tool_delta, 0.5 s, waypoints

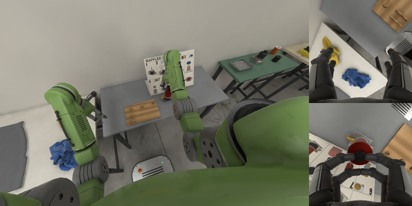R 97 622 542, -1 100 0, -67 0 -75, 19, tips 20 -18 131, 18 17 131, -18 6 126, -18 -6 126. L -359 555 289, -10 97 24, 81 22 -54, 126, tips 18 74 147, 18 -74 147, -18 -74 147, -18 74 147. Base. Head -17 57. Camera 751, 0 84 54, 100 0 0

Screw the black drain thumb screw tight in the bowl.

R510484502500500616485t499519488i500472480m500484488r500516488 L501500500 B500500500
